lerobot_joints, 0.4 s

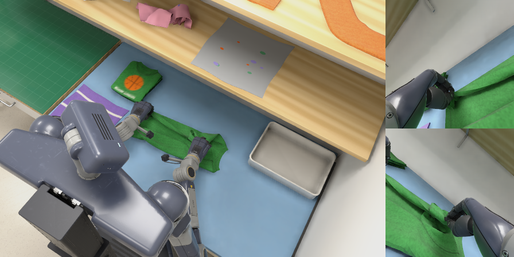R joints 96 23 -127 111 -25 -41 47, 487 -118 859, 50 6 -87, 86 11 50, 0, tips 14 53 119, 21 56 126, 3 54 124, -13 50 122, -28 51 109. L joints -73 -8 55 102 -31 -40 41, 529 167 835, 48 6 -88, -87 -11 -48, 0, tips 17 -49 120, 20 -59 126, 5 -50 124, -13 -50 122, -28 -52 110. Torso joints 580. Base. Camera -202 -395 2224, 47 22 -86, 50 -87 6
{"right_j1.pos": 95.7, "right_j2.pos": 22.9, "right_j3.pos": -127.3, "right_j4.pos": 111.4, "right_j5.pos": -24.8, "right_j6.pos": -41.2, "right_j7.pos": 47.1, "right_grip.pos": 0, "right_thumb_x.pos": 13.5, "right_thumb_y.pos": 52.9, "right_thumb_z.pos": 119.1, "right_index_x.pos": 20.8, "right_index_y.pos": 55.9, "right_index_z.pos": 125.8, "right_middle_x.pos": 3.4, "right_middle_y.pos": 53.7, "right_middle_z.pos": 124.1, "right_ring_x.pos": -12.5, "right_ring_y.pos": 49.8, "right_ring_z.pos": 121.9, "right_little_x.pos": -27.8, "right_little_y.pos": 51.3, "right_little_z.pos": 108.9, "left_j1.pos": -72.9, "left_j2.pos": -7.5, "left_j3.pos": 55.5, "left_j4.pos": 101.7, "left_j5.pos": -31.3, "left_j6.pos": -40.1, "left_j7.pos": 41.4, "left_grip.pos": 0, "left_thumb_x.pos": 16.9, "left_thumb_y.pos": -49.2, "left_thumb_z.pos": 120.3, "left_index_x.pos": 20.2, "left_index_y.pos": -59.0, "left_index_z.pos": 126.2, "left_middle_x.pos": 4.9, "left_middle_y.pos": -50.4, "left_middle_z.pos": 123.8, "left_ring_x.pos": -12.7, "left_ring_y.pos": -49.5, "left_ring_z.pos": 121.8, "left_little_x.pos": -27.7, "left_little_y.pos": -51.5, "left_little_z.pos": 109.6, "t1.pos": 579.7, "forward.pos": 0.0, "left.pos": 0.0, "turn_left.pos": 0.0}

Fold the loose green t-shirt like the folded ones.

{"right_j1.pos": 96.4, "right_j2.pos": 26.4, "right_j3.pos": -131.7, "right_j4.pos": 111.5, "right_j5.pos": -29.6, "right_j6.pos": -41.1, "right_j7.pos": 54.7, "right_grip.pos": 0, "right_thumb_x.pos": 19.5, "right_thumb_y.pos": 73.0, "right_thumb_z.pos": 106.4, "right_index_x.pos": 19.6, "right_index_y.pos": 34.2, "right_index_z.pos": 115.6, "right_middle_x.pos": 4.4, "right_middle_y.pos": 46.1, "right_middle_z.pos": 120.2, "right_ring_x.pos": -12.5, "right_ring_y.pos": 50.6, "right_ring_z.pos": 121.9, "right_little_x.pos": -27.7, "right_little_y.pos": 51.3, "right_little_z.pos": 108.9, "left_j1.pos": -72.6, "left_j2.pos": -9.6, "left_j3.pos": 53.3, "left_j4.pos": 101.6, "left_j5.pos": -34.1, "left_j6.pos": -39.5, "left_j7.pos": 46.0, "left_grip.pos": 0, "left_thumb_x.pos": 19.9, "left_thumb_y.pos": -73.2, "left_thumb_z.pos": 106.3, "left_index_x.pos": 19.3, "left_index_y.pos": -33.8, "left_index_z.pos": 115.3, "left_middle_x.pos": 5.1, "left_middle_y.pos": -44.0, "left_middle_z.pos": 120.6, "left_ring_x.pos": -12.7, "left_ring_y.pos": -48.7, "left_ring_z.pos": 121.7, "left_little_x.pos": -27.7, "left_little_y.pos": -50.5, "left_little_z.pos": 109.6, "t1.pos": 579.7, "forward.pos": 0.1, "left.pos": 0.0, "turn_left.pos": 0.0}
